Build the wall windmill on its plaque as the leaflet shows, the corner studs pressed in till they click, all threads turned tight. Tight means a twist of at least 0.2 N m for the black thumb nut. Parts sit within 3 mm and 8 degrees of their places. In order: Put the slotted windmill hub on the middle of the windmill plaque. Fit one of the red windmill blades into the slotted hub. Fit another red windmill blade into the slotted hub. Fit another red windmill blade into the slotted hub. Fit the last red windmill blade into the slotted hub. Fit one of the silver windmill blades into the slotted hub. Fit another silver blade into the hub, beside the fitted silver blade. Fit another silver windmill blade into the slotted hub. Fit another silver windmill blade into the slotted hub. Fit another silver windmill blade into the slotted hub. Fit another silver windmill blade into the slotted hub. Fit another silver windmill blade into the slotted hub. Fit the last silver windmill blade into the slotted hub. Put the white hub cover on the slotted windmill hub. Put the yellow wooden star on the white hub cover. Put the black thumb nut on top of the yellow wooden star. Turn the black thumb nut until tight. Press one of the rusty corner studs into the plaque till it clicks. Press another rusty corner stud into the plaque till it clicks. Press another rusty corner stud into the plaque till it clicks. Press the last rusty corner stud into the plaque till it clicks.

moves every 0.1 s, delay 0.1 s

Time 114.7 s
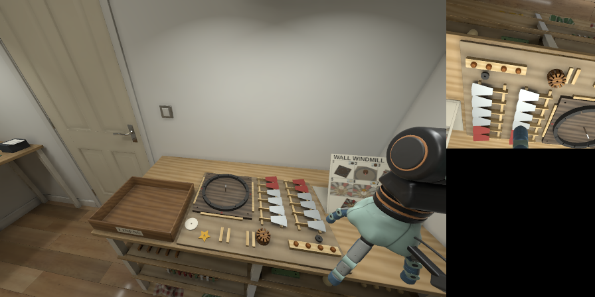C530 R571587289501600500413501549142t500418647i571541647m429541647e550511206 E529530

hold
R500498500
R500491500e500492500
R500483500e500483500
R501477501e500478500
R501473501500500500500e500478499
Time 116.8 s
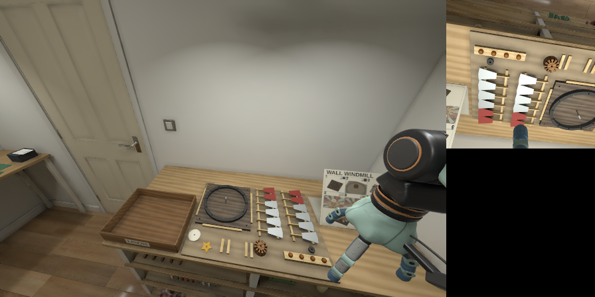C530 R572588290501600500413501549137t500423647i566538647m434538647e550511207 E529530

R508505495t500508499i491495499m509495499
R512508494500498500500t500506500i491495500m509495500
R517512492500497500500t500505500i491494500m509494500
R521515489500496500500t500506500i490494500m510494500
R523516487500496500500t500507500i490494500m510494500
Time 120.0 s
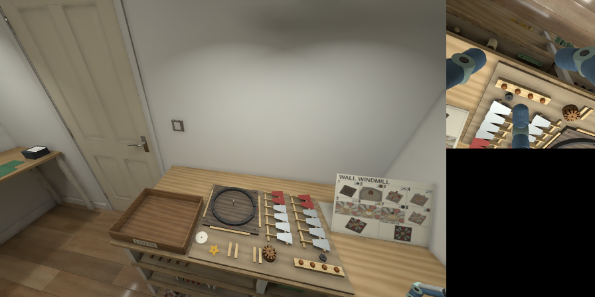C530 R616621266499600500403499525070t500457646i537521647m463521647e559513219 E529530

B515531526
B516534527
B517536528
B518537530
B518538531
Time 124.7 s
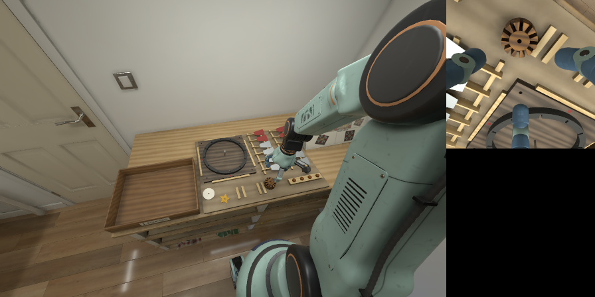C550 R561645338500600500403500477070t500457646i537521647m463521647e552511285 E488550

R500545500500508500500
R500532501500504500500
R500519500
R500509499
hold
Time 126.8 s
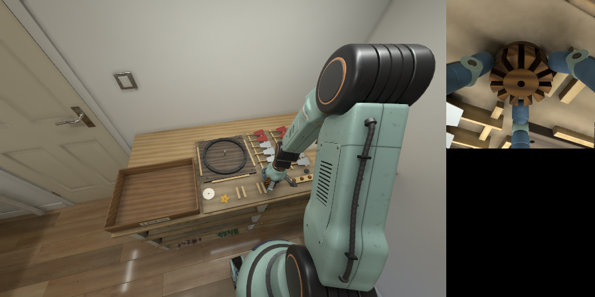C550 R561669338501600501401501486055t500465647i531518647m469518647e555525307 E488550

Rt500506498i492496497m508495497
Rt500516494i479488491m521488491
Rt500526489i468482483m532482482
Rt500527488i467481482m534481481
Rm533481481
R500498500t500526489
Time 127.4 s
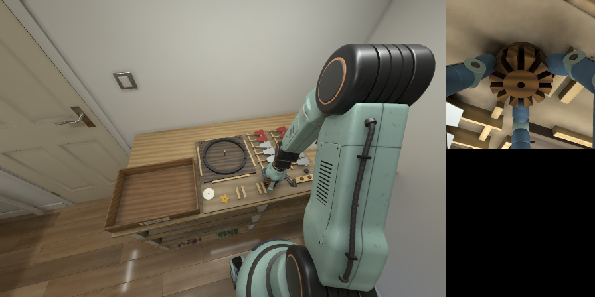C550 R561669338501600501401501486049t500468646i529517646m472517646e555525307 E488550

R500495500m532480481
R500486500
R500476501500501500500
R496461504500503500500
R488453508500505500500
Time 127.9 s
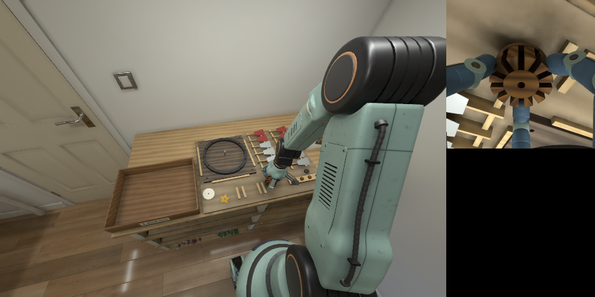C550 R561663339501600501401501487049t500468646i529517646m472517646e554522302 E488550

R473464519500512500500
R459480531499519501500
R451493538499523501500
R449498539500524501500
R450500537500524501500
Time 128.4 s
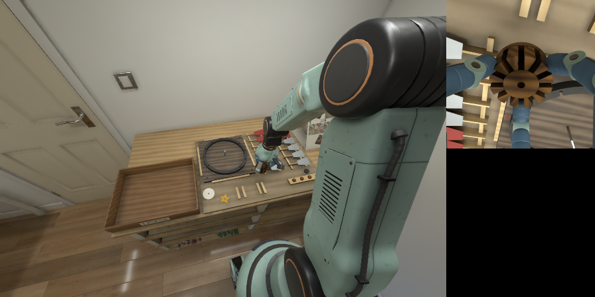C550 R544648351502600501401501513049t500468646i529517646m472517646e546517296 E488550

R450501537501524501500
R450501538501524501500
R450501538500524501500
R451501537500523501500
R456502533501521501500
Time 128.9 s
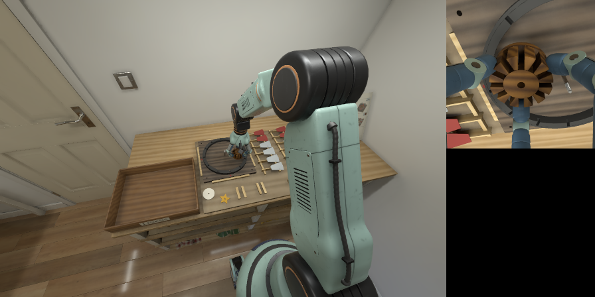C550 R517647372502600500417501556049t500468646i529517646m472517646e534528308 E488550

R469506523501515501500
R483509512501509501500
R494507505
R499502502
hold
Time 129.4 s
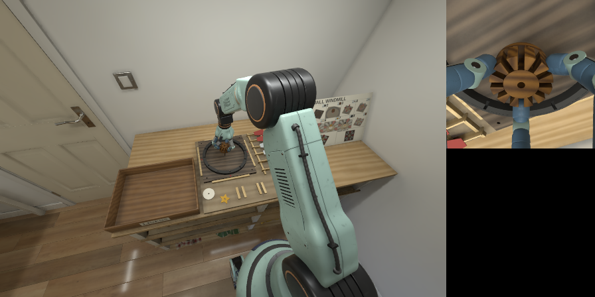C550 R503650382501600501433500574049t500468646i529517646m472517646e526538315 E488550

hold
R502501500
R504502501500500499500m532479481
R503503501
R501504501
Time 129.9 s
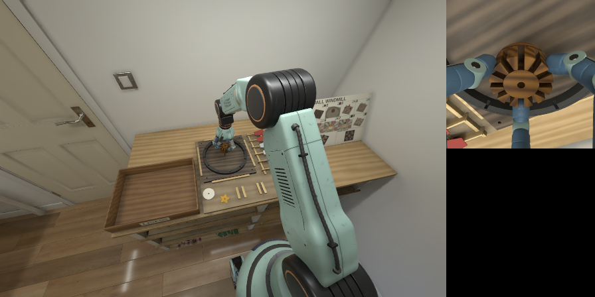C550 R504651383502600501433500574049t500468646i529517646m472517646e526538315 E488550

R500506500
R500507500
R500511500
R500516500
R501521500
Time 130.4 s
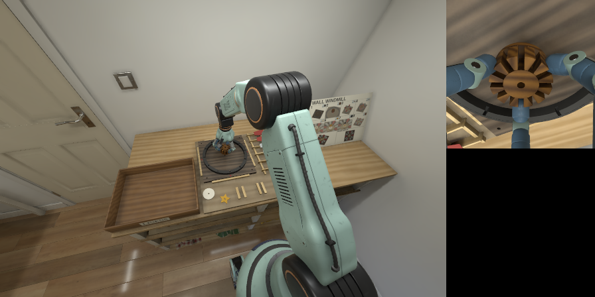C550 R504655383502600501433500574049t500468646i528517646m472516646e526540317 E488550

R501523500
R501521500
R501516500
R501508500
hold
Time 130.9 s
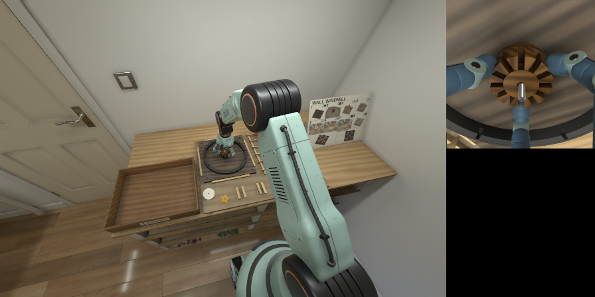C550 R504665383502600501433500574049t500468646i529517646m472517646e525545320 E488550

R501501500
hold
Rt500520493i475485489m525483488
Rt500507498i491495497m509494497
R501500500t500499500i501500500m499500500
Rt500497500i502501500m498501500
Rt500496500i502501500m497501500
hold
Rt500499500
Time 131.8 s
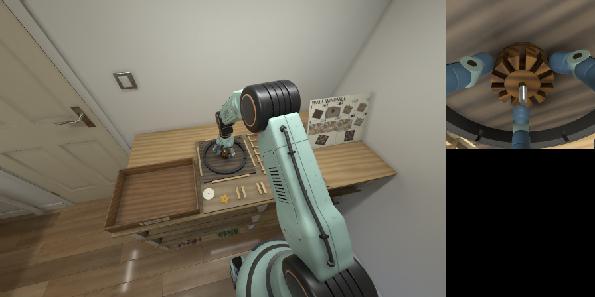C550 R504666383502600501433500574058t500463646i532519646m468519647e525546321 E488550

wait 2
R500498500
R500496500
R500492500
R500488500
R500482500
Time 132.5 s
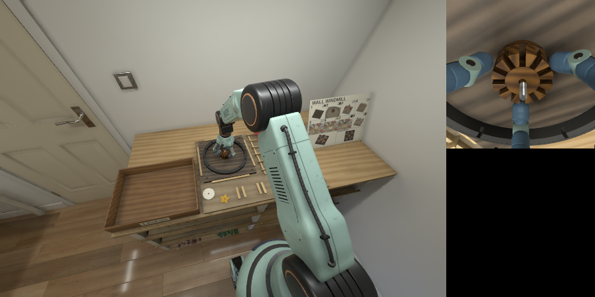C550 R504664383502600501433500574058t500464646i532519646m468519647e525545320 E488550

R501478501m499501500
R509478506500503500500t500499500i501500500
R520480514500507500500
R533488524500511500500t500498501m499500500
R544496532500514500500
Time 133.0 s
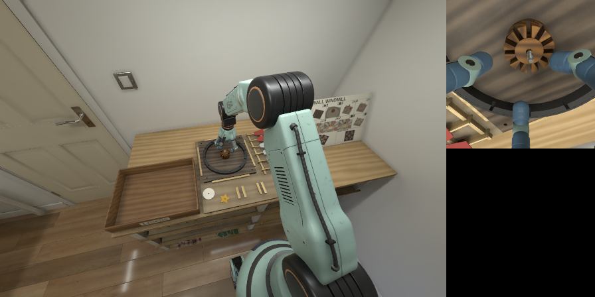C550 R508653386502600501436500577059t500463646i533519646m467519647e528540318 E488550

R548500535500516500500
R548500535500516500500
R548500535500516500500
R548502534500516500500
R543509531501514500500
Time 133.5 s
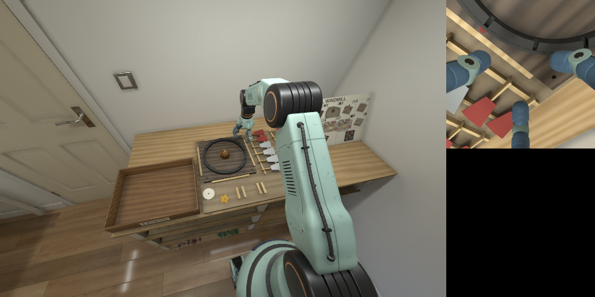C550 R536652406501600500464501593061t500461647i533519646m467519647e543553329 E488550

R536517526501512500500
R522520516501507500500
R509518507501503500500
R501510501
hold
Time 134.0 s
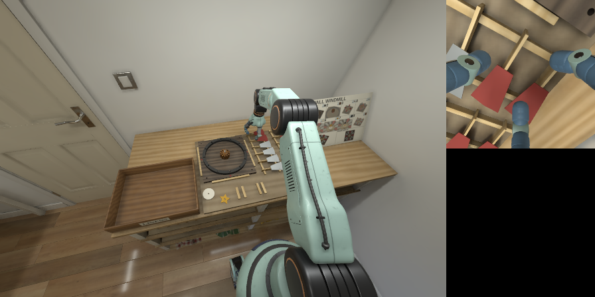C550 R549660415501600500479500598061t500461647i533519646m467519647e549564334 E488550

hold
hold
Rt500511500i492495500m509495500
Rt500514501i493496503m507496503
Rt500514500i493496502m507496502
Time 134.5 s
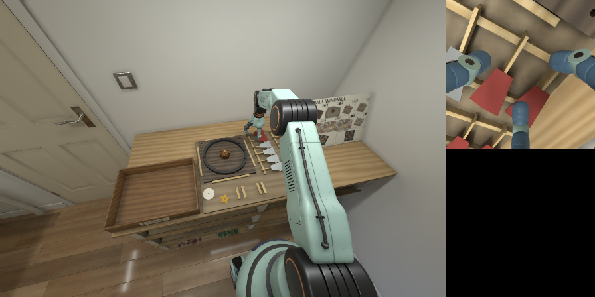C550 R549660415501600501479500598052t500467647i530517646m470517647e549564334 E488550

Rt500511500i493496502m507496502
Rt500507499i492496501m508495500
Ri492495501m509495500
Ri490494499m510494499
Ri489494498m511494498
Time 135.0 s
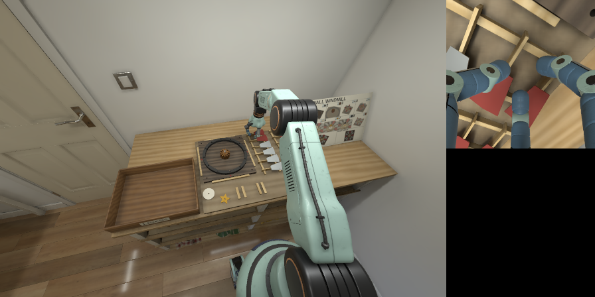C550 R549660415501600501478500598028t500481647i521512650m480512649e549564334 E488550

Ri491495497
Ri494497498m506497498
hold
hold
R500505500
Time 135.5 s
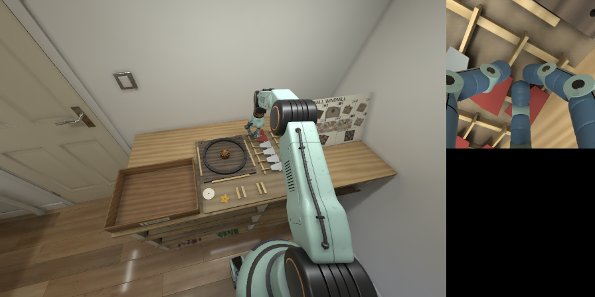C550 R549660415501600501478500598011t500481647i509505647m491505647e549564334 E488550

R501510500499500499500
R501516499
R501518499499500500500
R501517499
R501511500
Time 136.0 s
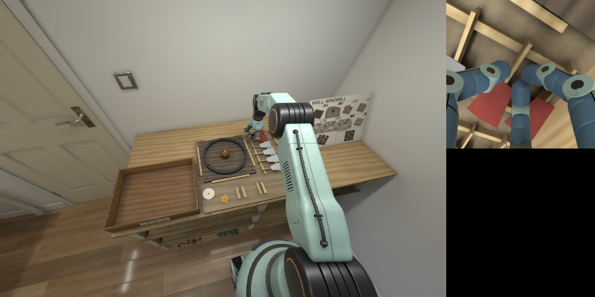C550 R549667415502600499478501598010t500481647i509505647m492505647e549569336 E488550

R500506500
hold
hold
hold
Rt500505500i496497500m504497500
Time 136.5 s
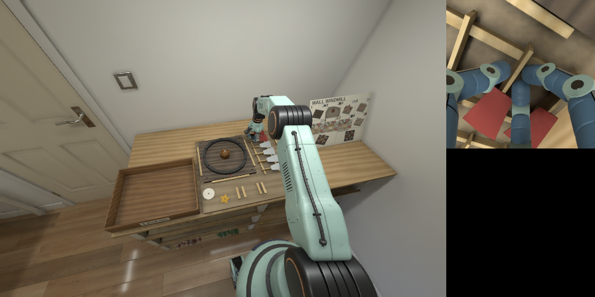C550 R550670415502600499478501598010t500481647i509505647m492505647e549570336 E488550

hold
R500500499t500505500i495497500m504497500
Rt500505500
Rt500509495i487493491m513493491
Rt500518489i476487480m524487480
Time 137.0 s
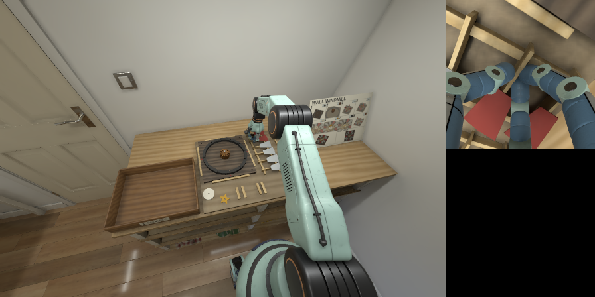C550 R550670415502600499478501598004t500486647i507503648m493503648e549570336 E488550

Rt500525483i468482470m532482470
Rt500524485
Rm531483472
hold
R500500499
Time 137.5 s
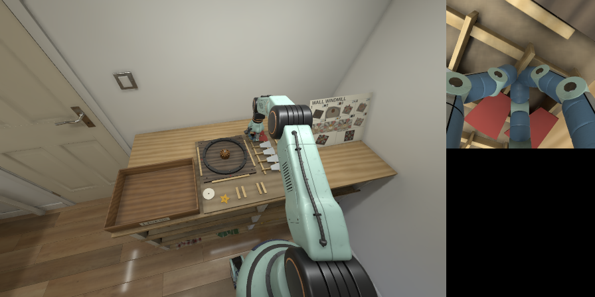C550 R550670414501600499478501598000t500488645i505502646m495502646e549570336 E488550

hold
R500499500
R500492500
R500481499
R498465498500497500500
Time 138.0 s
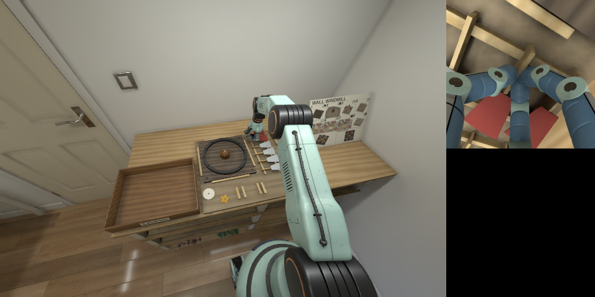C550 R550668414501600499478501598000t500488645i505502646m495502646e549569336 E488550

R494454497500491500500
R485461491500476500500
R476474485499462500500
R472487483499456500500
R472495483499455500500
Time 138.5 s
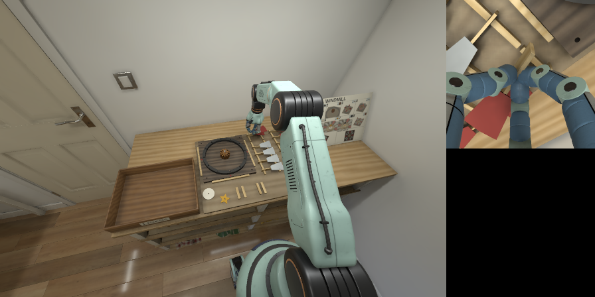C550 R543650410502600500447501585000t500488645i505502646m495502646e545555330 E488550

R472499482499455500500
R472500482499455501500
R472500483499455501500
R472500483500455501500
R472500483500456500500
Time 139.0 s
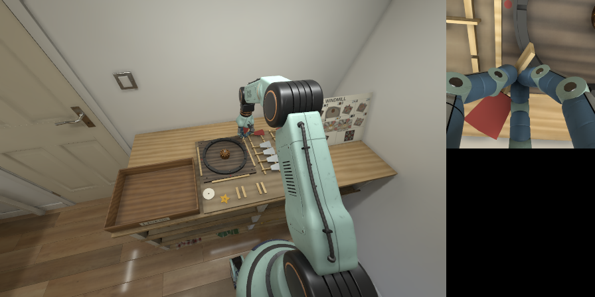C550 R528649401502600499401502515000t500488645i505502646m495502646e538547325 E488550

R472500482499455500500
R471500482499454500500
R472500483500455501500
R472500483500455501500
R472499483499455501500
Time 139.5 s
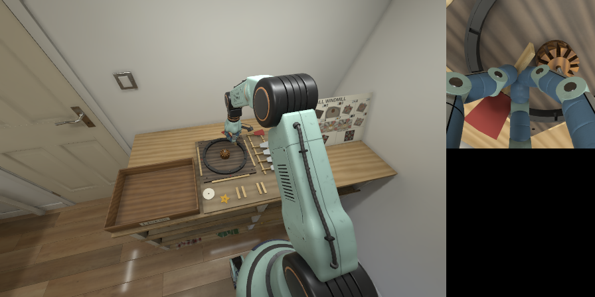C550 R512649391502600500423501436000t500488645i505502646m495502646e531541319 E488550

R472500482499455500500
R473502482500456500500
R473507483500456501500
R475514485500460501500
R484518491500474500500
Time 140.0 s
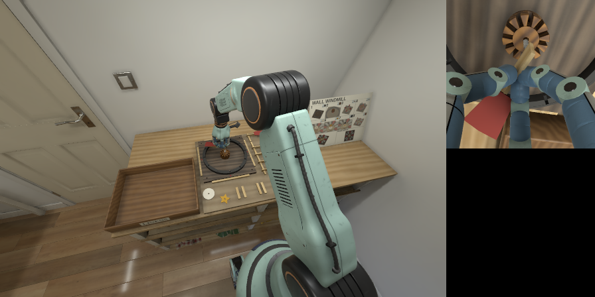C550 R497650382501600500497500400000t500488645i505502646m495502646e524539315 E488550

R493518496500489500500
R499511499
R500504500
R500500500500500500500
hold
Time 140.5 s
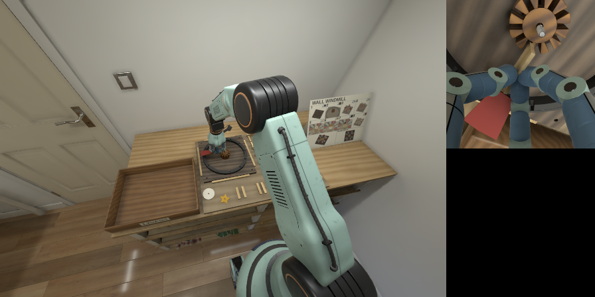C550 R493657379501600500521500402000t500488645i505502646m495502646e520542316 E488550

hold
R499500500498499501500
R498500501497499502500
R499501501
R500503501499500500500
R500505500
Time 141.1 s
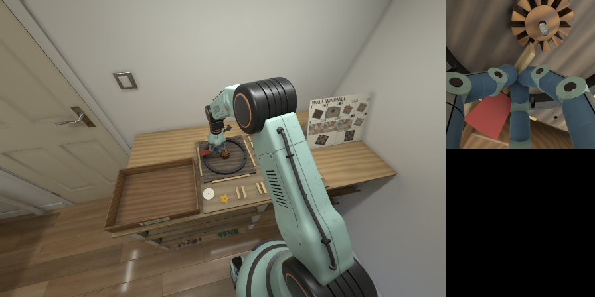C550 R492657380500600497523497403000t500488645i505502646m495502646e520543317 E488550

R500506500
R500507500
R501508500
R501510500
R500511500
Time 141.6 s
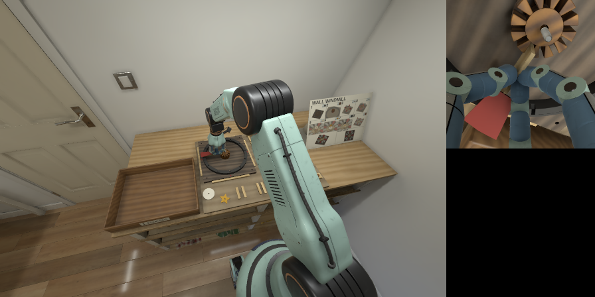C550 R492660380500600497523497403000t500488645i505502646m495502646e520545318 E488550

R500507500
hold
hold
Rt500505496i485492489m515492489
Rt500489500i504503501m496503501
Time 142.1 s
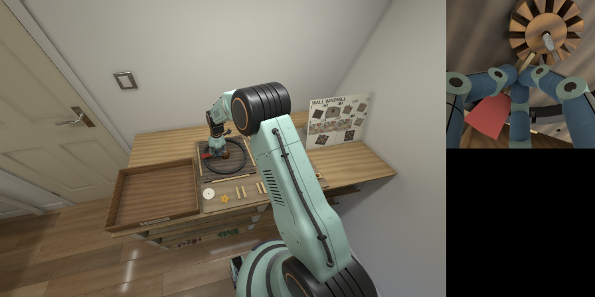C550 R492663380500600497523497403000t500488645i505502646m495502646e520547319 E488550

Rt500491498
Rt500491498
Rt500497500i501502500
Rt500502502
Rt500504502
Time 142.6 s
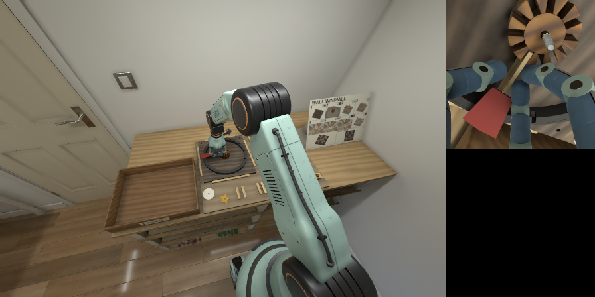C550 R492663380500600497523497403012t500477644i509505647m492505647e520547319 E488550

Rt500504501
hold
hold
hold
R500496500
R500491500
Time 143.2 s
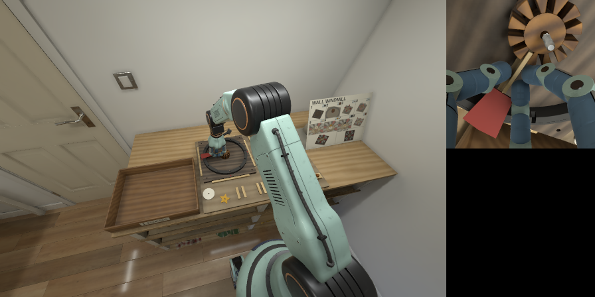C550 R492663380500600497523497403009t500482646i509505647m491505647e520547319 E488550

R500485500
R501480501500502500500t500500501
R505475505500509500500
R511474510501519499500t500499501
R519484516501531499500
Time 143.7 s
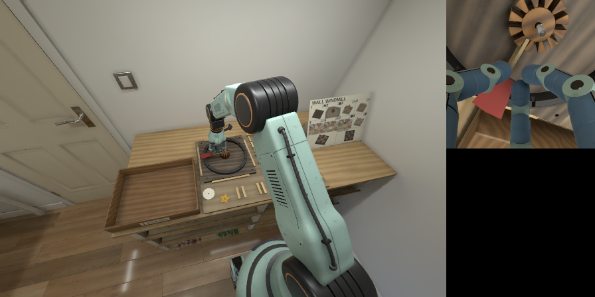C550 R493654381500600497516497401010t500482646i509505647m491505647e522542317 E488550

R524493522501541499500
R527499525501545499500
R527500525502545499500
R526500524502545500500
R526500523502545500500
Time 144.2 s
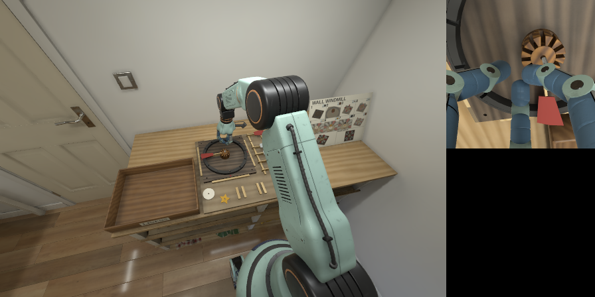C550 R506650392500600500446500416010t500481647i509505647m491505647e528543320 E488550

R527500524502545500500
R527501524503545501500
R527500524503545501500
R527500524502545501500
R526500524502545502500
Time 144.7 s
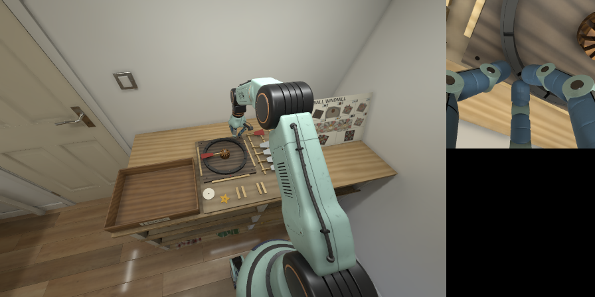C550 R521650405501600504401501486010t500481647i509505647m491505647e535549326 E488550

R526500524502545502500
R527500524502545503500
R527501524503545503500
R527503524503546503500
R526507524503545504500
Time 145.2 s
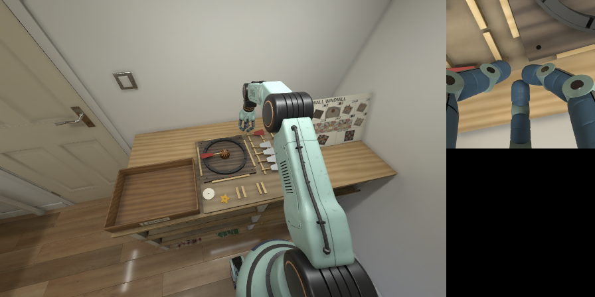C550 R537650420501600508430495571010t500481647i509505647m491505647e543561333 E488550

R523520521502539504500
R519532517502531503500
R511532509501518501500
R504523503501507500500
R500511500
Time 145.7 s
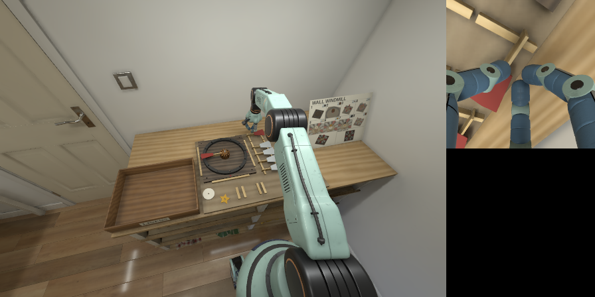C550 R546661428501599510477490597010t500481647i509505647m491505647e547575337 E488550

R499504500
hold
R500500500
R500500500
R501505500
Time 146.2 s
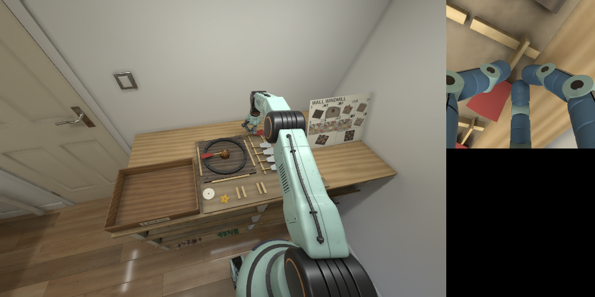C550 R546664428501599511478490597010t500481647i509505647m491505647e547576338 E488550

R501510501
R501512501
R500512500
R500507500
R500502500
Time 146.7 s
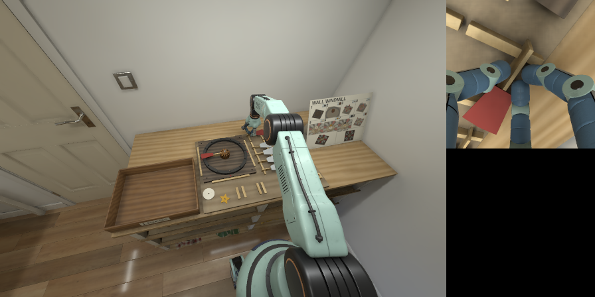C550 R547669428501599511478490597010t500481647i509505647m491505647e547580339 E488550

hold
hold
Rt500506500i496497500m505497500
R500500499
R500500499499500500500t500506500i495497500
R500500499t500502500i498499499m503499499
